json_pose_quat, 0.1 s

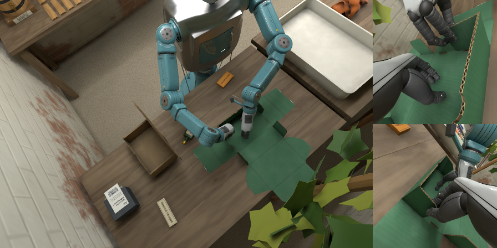R 587 -208 837, 7 1 -100, -14 99 0, 0, tips 16 40 124, 21 51 126, 4 52 124. L 597 -103 798, 0 0 -100, -85 53 0, 30, tips 15 -25 124, 21 -69 126, 4 -71 126. Base. Camera 855 -440 1927, -36 8 -93, 48 87 -11
{"right": {"position": [0.587, -0.208, 0.837], "rotation": [0.037, -0.070, 0.997, 0.004], "gripper": 0.000, "thumb": [0.016, 0.040, 0.124], "index": [0.021, 0.051, 0.126], "middle": [0.004, 0.052, 0.124]}, "left": {"position": [0.597, -0.103, 0.798], "rotation": [0.001, 0.486, -0.874, 0.000], "gripper": 0.030, "thumb": [0.015, -0.025, 0.124], "index": [0.021, -0.069, 0.126], "middle": [0.004, -0.071, 0.126]}, "base": [0.000, 0.000, 0.000]}

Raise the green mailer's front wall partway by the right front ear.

{"right": {"position": [0.590, -0.208, 0.832], "rotation": [0.039, -0.071, 0.997, 0.003], "thumb": [0.016, 0.039, 0.124], "index": [0.022, 0.052, 0.126], "middle": [0.004, 0.053, 0.124]}, "left": {"position": [0.594, -0.101, 0.784], "rotation": [0.008, 0.485, -0.875, -0.013], "gripper": 0.035, "thumb": [0.015, -0.022, 0.124], "index": [0.022, -0.073, 0.127], "middle": [0.005, -0.070, 0.126]}}
